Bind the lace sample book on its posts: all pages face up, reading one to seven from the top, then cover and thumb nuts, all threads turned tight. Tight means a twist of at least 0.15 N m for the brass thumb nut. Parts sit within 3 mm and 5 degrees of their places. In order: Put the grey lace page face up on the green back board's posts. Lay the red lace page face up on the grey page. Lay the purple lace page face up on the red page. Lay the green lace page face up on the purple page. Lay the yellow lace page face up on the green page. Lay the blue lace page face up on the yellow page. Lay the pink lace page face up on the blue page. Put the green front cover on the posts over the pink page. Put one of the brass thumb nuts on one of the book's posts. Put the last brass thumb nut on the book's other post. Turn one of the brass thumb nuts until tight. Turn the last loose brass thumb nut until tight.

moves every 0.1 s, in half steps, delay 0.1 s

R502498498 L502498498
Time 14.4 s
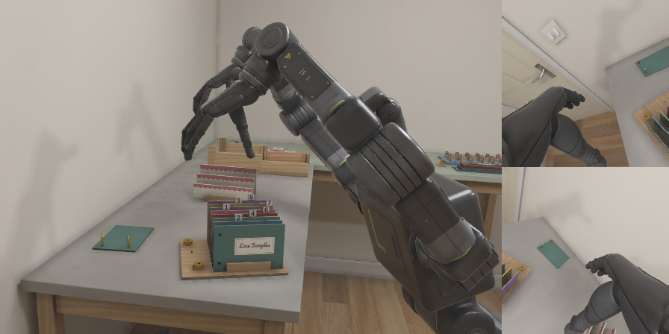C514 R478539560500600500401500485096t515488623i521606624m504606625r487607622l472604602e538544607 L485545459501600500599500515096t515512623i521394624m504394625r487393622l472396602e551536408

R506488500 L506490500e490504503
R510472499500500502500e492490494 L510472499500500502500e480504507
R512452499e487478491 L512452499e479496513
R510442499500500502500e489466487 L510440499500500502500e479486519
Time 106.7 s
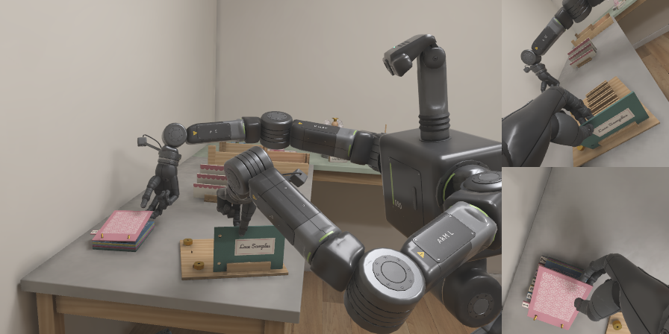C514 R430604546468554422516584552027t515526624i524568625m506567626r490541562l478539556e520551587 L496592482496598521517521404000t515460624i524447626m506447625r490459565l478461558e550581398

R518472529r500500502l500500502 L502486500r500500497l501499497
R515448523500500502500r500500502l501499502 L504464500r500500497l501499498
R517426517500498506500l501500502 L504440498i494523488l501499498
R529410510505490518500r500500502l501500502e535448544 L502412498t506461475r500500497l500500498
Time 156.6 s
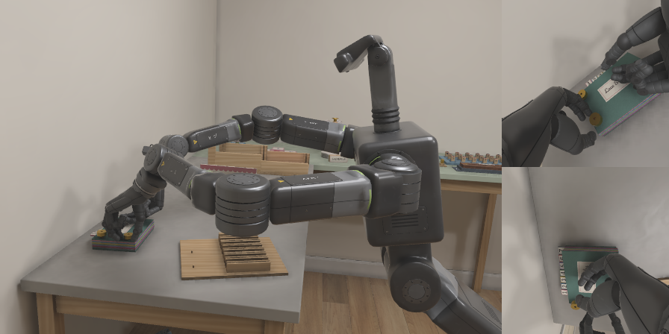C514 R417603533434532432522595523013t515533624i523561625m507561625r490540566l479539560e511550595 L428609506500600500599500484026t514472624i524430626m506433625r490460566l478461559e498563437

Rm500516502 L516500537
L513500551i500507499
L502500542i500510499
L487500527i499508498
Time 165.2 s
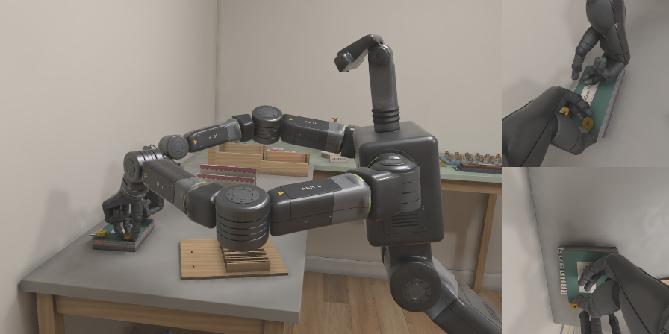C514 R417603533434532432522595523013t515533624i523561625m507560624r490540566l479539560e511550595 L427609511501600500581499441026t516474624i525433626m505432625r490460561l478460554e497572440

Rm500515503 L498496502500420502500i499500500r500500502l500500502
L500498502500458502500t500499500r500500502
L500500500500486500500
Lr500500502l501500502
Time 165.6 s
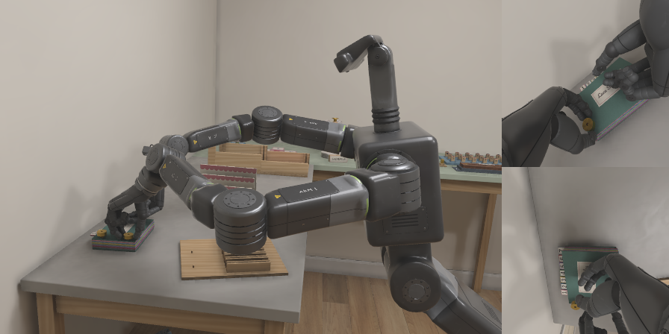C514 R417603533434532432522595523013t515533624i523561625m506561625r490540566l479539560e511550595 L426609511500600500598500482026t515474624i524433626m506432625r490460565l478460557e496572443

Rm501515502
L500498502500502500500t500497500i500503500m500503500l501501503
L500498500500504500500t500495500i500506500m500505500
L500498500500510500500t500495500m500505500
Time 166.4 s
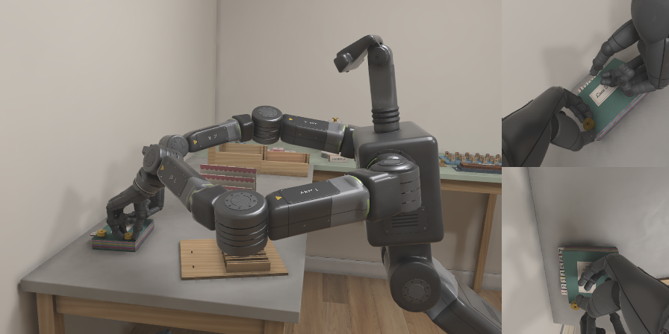C514 R417603533434532432522595523013t515533624i523561625m506561625r490540566l479539560e511550595 L426609511500600500593500464017t516470625i524438626m506438625r490460566l479461560e497573440

L500498500500562500500t504462481i497520492m499518491l501500497
Rm500514501 L500498502500562500500t502463481r500500497l501500497
L500498502500562500500t500461479i496523490m501517491r500500497
L500498504500564500500t498460478i495524489m501517491l500500498
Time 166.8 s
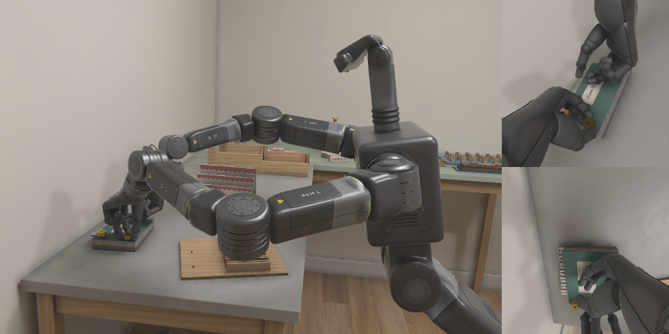C514 R417603533434532432523595523013t515533624i523561625m506560625r490540566l479539560e511550595 L426609511500600500570500429011t522466623i525438625m504441624r491460563l479461556e497574441

Rm500516502 L500498502500564500500t497461478i494522490r500500497l500500498
L500498502500564500500t494463480i494519491m499517491l500500498
Rm500516503 L498498500498562502500t491469484m502515492r500500497l500499498
L496498496498562502500t488473485i501521491m503516491l500499498
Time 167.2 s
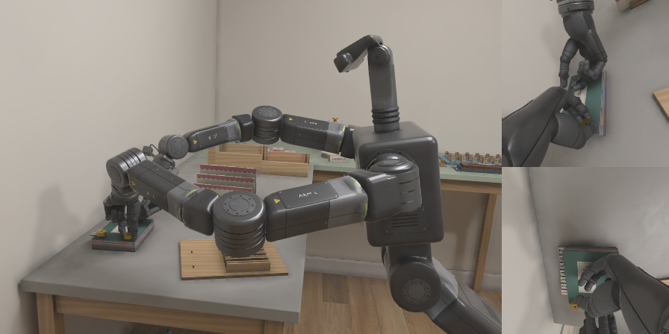C514 R417603533434532432522595523013t515533624i523561625m506560624r490540566l479539560e511550595 L427609511501600500532500405003t526459621i520440625m501442623r491460559l479461554e495574448

Rm501517503 L496498498498564500500t494470483m504516492r499499498
L498498498498560500500t492472485i498520492l500499499
L498498494498538500500t493481490i497515494m502514493l500499499
Lt490486494i497512496m497512495r500499499
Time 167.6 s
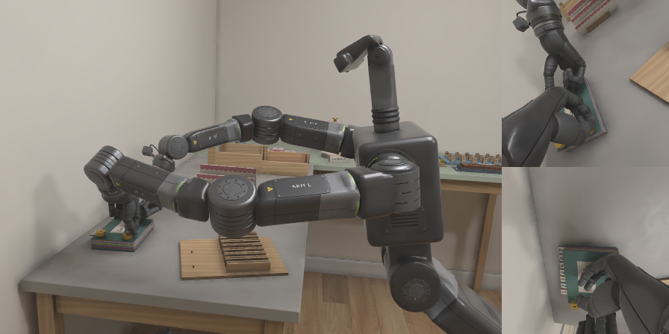C514 R417603533434532432522595523013t515533624i523561625m506561625r490540566l479539560e511550594 L426609512500600501490501401000t529451618i523445624m510443623r490460557l479460552e492569464

Lt490492497i498510497m496509497l500499499
Lt490498500i499507498m498507498r500499499
Lt489502501i500506498m499505498r500498499
L495494490t489506503i500503499m500503499
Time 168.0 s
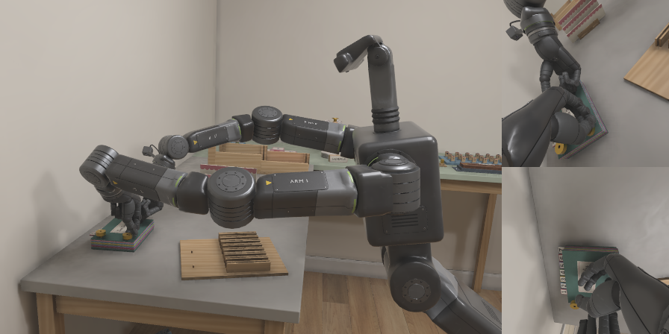C514 R417603533434532432522595523013t515533624i523561625m506561625r490540566l479539560e511550595 L427609512500600501487501401000t527451619i523444625m506443624r490459556l478458551e492568464

L495486490t489508503i500502499m500502499
L495478490t489509504m500501500r500500501l500500501
L496476492t489508503i500501500r500501503l501501502
L498480494t492506502m500501500r500501504l501501503
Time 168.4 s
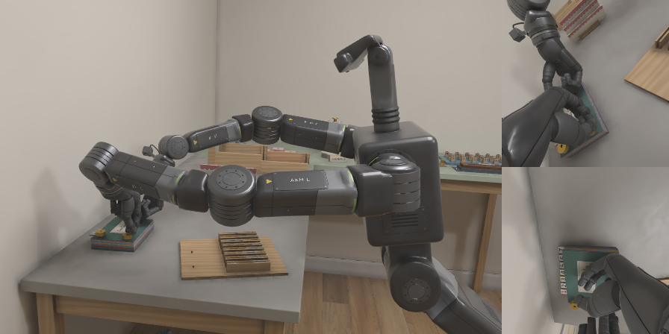C514 R417603533434532432522595523013t515533624i523561625m506561625r490540566l479539560e511550595 L426606511500600501487501401000t520459623i523445624m506442625r490458556l478458551e491566464

L502490500t497505501i501496501m500499500r500502506l500502505
Lr500501504l500501504
Lt499503501
Li500499500r500500502l500500502
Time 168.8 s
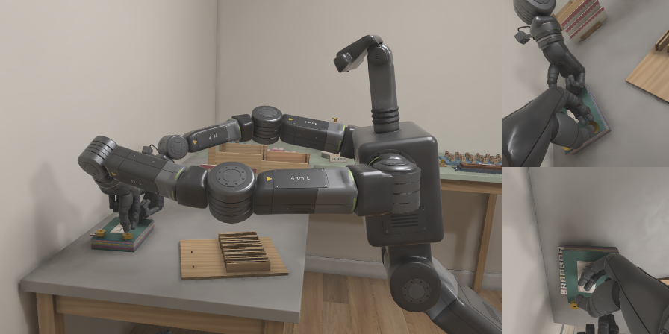C514 R417603533434532432522595523013t515533624i523561625m506561625r490540566l479539560e511550595 L426604511500600500488500401008t515464624i524441625m506442625r490459562l478460556e491566464

Lt500502500i500499500m500498500
L500498502500494500500t500507500i500493500m500492500r500500502l500500502
L500498502500486500500t500509500i500491500m500490500r500500502
L500500500500466500500t500508500i500492500
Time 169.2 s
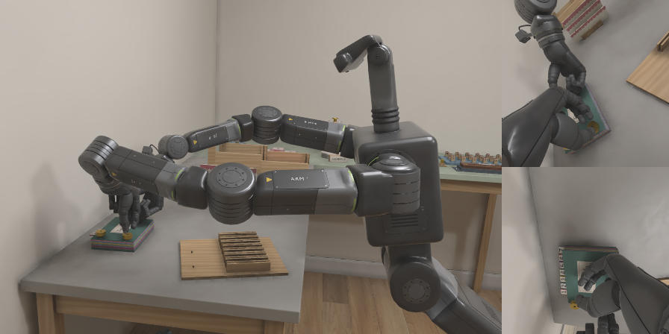C514 R417603533434532432522595523013t515533624i523561625m506561625r490540566l479539560e511550595 L426604511500600500492500400019t515470624i524436625m506436625r490459564l478460558e492567462

L502500500500442500500r500500502l501500501
L502498500500424500500
L502498502502414500500l501501501
L502498502502408500500e518504437
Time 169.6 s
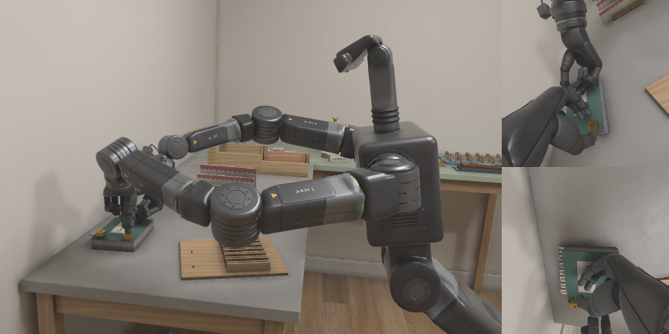C514 R417603533434532432522595523013t515533624i523561625m506561625r490540566l479539560e511550595 L426604511500600499541499409027t515474624i524432625m506432625r490459566l479461559e495573446

L502498504502404500500
L500496504502404500500
Rm500516501 L502500504502402500500
L500500502500404500500
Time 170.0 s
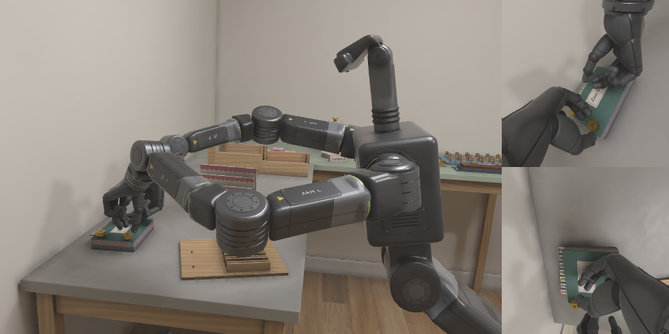C514 R417603533434532432522595523013t515533624i523561625m506561625r490540566l479539560e511550595 L426604511500600500589500455028t515474624i524432625m506432625r490460566l479461560e497572440

L500498504500434500500
L498496504500472500500
hold
Rm501518503
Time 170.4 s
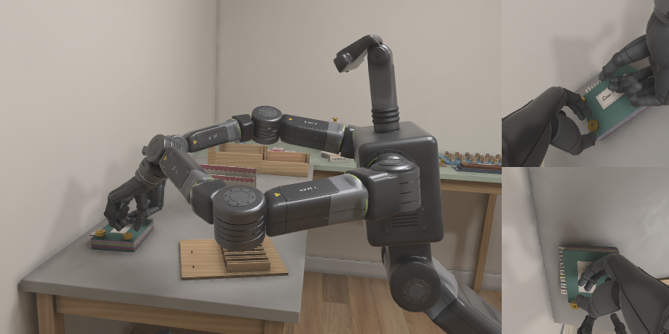C514 R417603533434532432522595523013t515533624i523561625m506560624r490540566l479539560e511550595 L426604511500600500599500483028t515474624i524432625m506432625r490460566l479461560e496571443

hold
L500502502
L498508500
L496514500
L498518500
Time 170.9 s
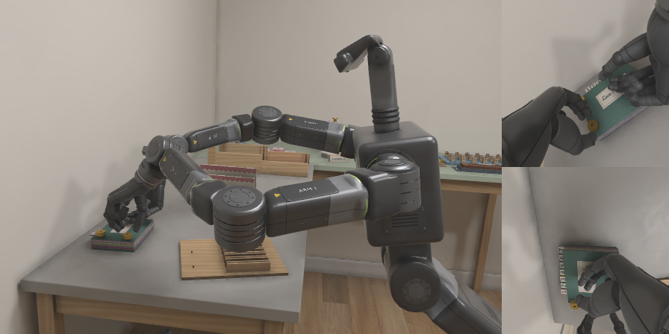C514 R417603533434532432522595523013t515533624i523561625m506561625r490540566l479539560e511550595 L426605511500600500599500483028t515474624i524432625m506432625r490460566l479461560e496572444

L500520502
L500518502
L500512502
hold
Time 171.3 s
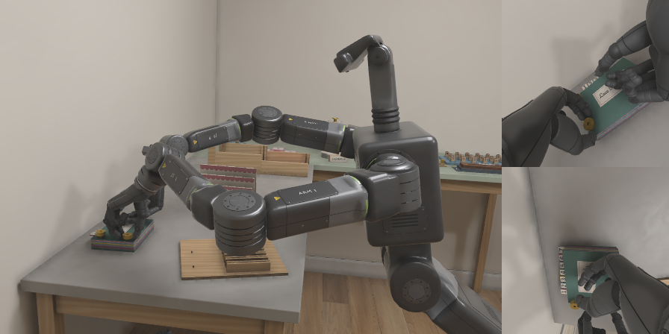C514 R417603533434532432522595523013t515533624i523561625m506561625r490540566l479539560e511550595 L426609511500600500599500483028t515474624i524432625m506432625r490460566l479461560e496574444

Rm500517503
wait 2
L500498500500504498500t500495500i500505500m500504500
L500496500500510500500t500490500m500510500
L500496500500522500500t500496500i500505500m500506500
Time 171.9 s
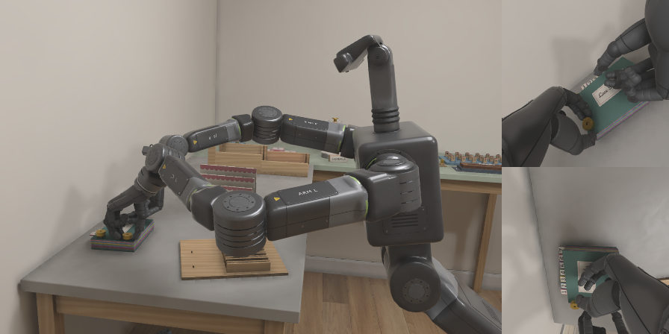C514 R417603533434532432522595523014t515533624i523561625m506562626r490540566l479539560e511550595 L426609511501600500598500481024t515472624i524434625m506434625r490460566l479461560e496574443

Rm501515501 L500498500500534500500i500505500m500504500
L500500500500546500500t501493498i499504499m500504498r500500499e505496484
Rm501515501 L500500502500556500500t502474491i498512496m500512495r500500497l500500498
L502500502498560500500t504461481i497518492m499518491l500500497
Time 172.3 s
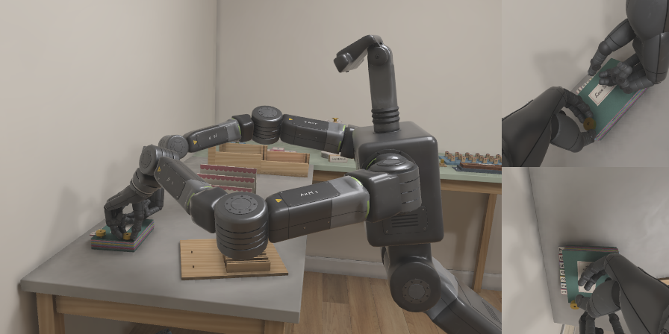C514 R417603533434532432522595523013t515533624i523561625m506561625r490540566l479539560e511550595 L426609511500600500590500456017t516469624i524437626m506438625r490460566l479461560e497573440

L502500502500562500500t502467486i498515494m499515493r500500497l501500497
L502498502500564500500t500465483i497518493m499516492r500500497l501500497
L500498504500564500500t498463480i496521491m500517491
L500498504500564500500t497460477i496524490m501519490r500500497l500500498
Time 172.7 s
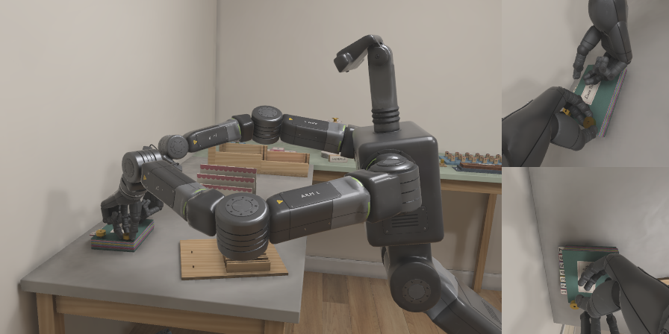C514 R417603533434532432522595523013t515533624i523561625m506561625r490540566l479539560e511550595 L426609510500600500562499422012t522466624i524436625m504441624r491460562l480461556e497574442

L502498504500560500500i497525489m502517490r499500497l500500498
L500498502500548502500t494462478l500500498
L496498500500532502500t490468482m505517490r500499497l500499498
Rm500516502 L496500498498522502500t494474484i501521491m505516490l500499498
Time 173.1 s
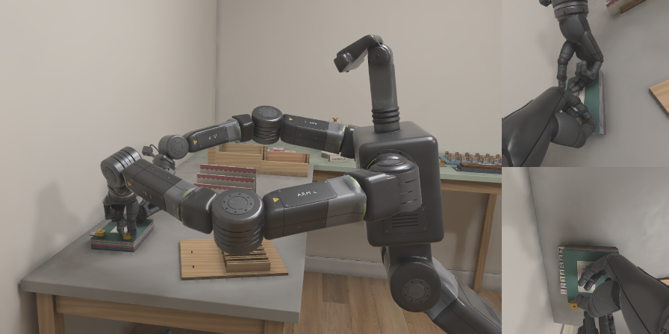C514 R417603533434532432522595523013t515533624i523561625m506561625r490540566l479539560e511550595 L426609511500600501528501404000t527447616i519440624m500444623r490460559l479461554e495574449

L500496494498520500500t496485491i502521492m503513493r500499498
L504496494498520500500t496487492i503521492m501510494r499499498l500499499
L504498496498522500500t494489495i500520493m500508497l500499499
Rm501516502 L502502496496536500500t490521509i502502500m501487507r500501507l500501506
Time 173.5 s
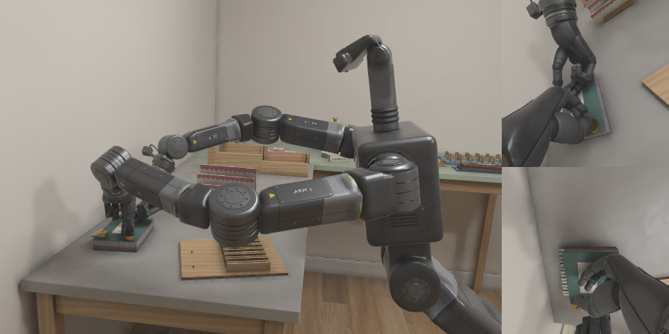C514 R417603533434532432523595523013t515533624i523561625m506561625r490540566l479539560e511550595 L425608511500600501514501401000t525444615i523439625m505455618r490459557l478460552e493572454

L500502496498548500500i499502500m501483509r500501507l500501506
Rm501516502 L500504496498534500500m501484508
R502526504m502516502 L500500502500498500500t492518507m500487506r500500502
Lt493517505i500502500r500500502l501500502
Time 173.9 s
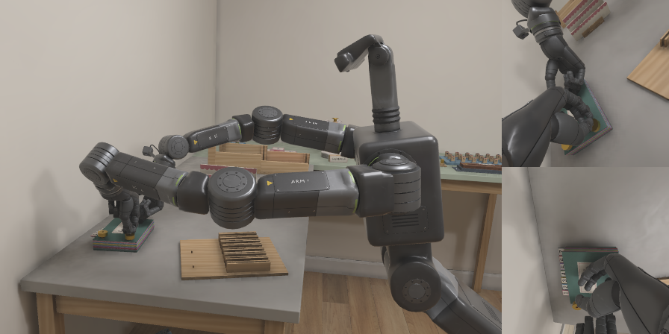C514 R417603533434532432522595523013t515533624i523561625m506561625r490540566l479539560e511550594 L426607512499600501490501401000t519454621i523440625m506442625r490460563l478460557e492568462

Lt494516504i500501500m500499500r500500502
L496508494t495515503m500503499r500500502
Lt494516503
Lt494517503
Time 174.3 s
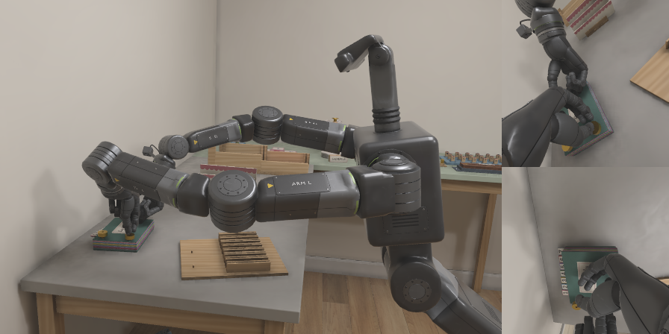C514 R417603533434532432522595523013t515533624i523561625m506561625r490540566l479539560e511550594 L426606512499600502494502400003t517459623i523442625m506440626r490460565l479461559e492569461

L496502492t494518503
L498494492t494518503
Rm501516502 L498484492t494518503
L498478500t500501500
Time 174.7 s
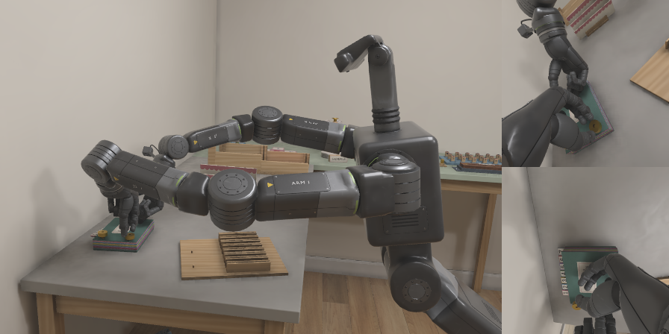C514 R417603533434532432523595523013t515533624i523561625m506561625r490540566l479539560e511550594 L426605511499600501495501400020t511477626i523442625m506441626r490460566l479461559e492568461

L500480502t503490499
Lt504488499
Lt503491499
hold
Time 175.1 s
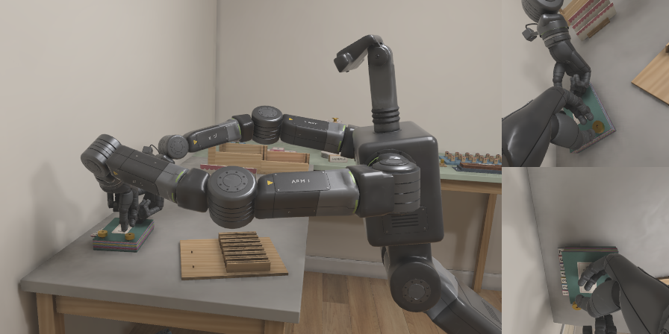C514 R417603533434532432523595523013t515533624i523561625m506561625r490540566l479539560e511550594 L426602511499600501495501400010t514467625i523442625m506441626r490460566l479461559e492567461

hold
L498498502500492500500t500503500i500496500m500497500
L498498502500480500500t500509500i500491500m500491500
L500500500500454500500t500509500i500491500m500491500
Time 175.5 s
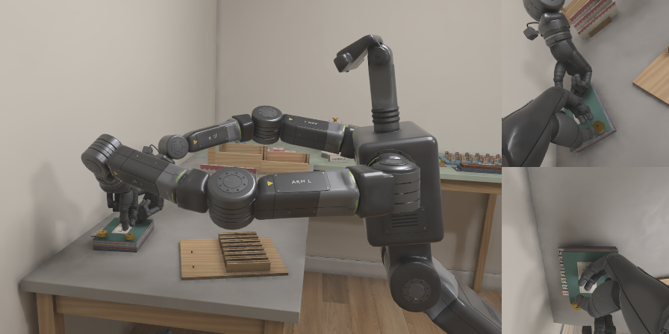C514 R417603533434532432523595523013t515533624i523561625m506561625r490540566l479539560e511550594 L425602512499600501501501400015t515468625i523438625m506438626r490460566l479461559e492568459

L502500500500428500500
L502500500500412500500i500497500e521518419
L502498502500406500500
L502500504502406500500
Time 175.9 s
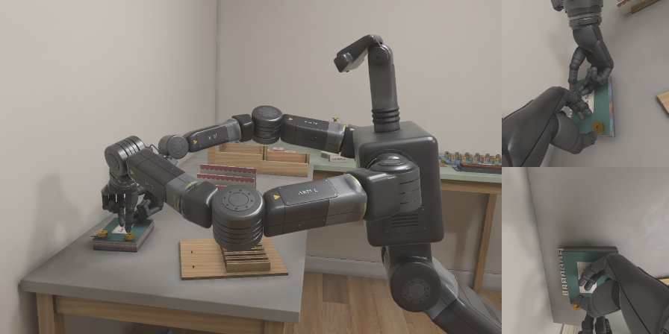C514 R417603533434532432523595523013t515533624i523561625m506561625r490540566l479539560e511550594 L425602511499600499556500417027t515474625i523432625m506432626r490460566l479461559e496572443

L502500506502404500500
L500500504502402498500
L498498504502406500500
L498498504500434500500e491488523
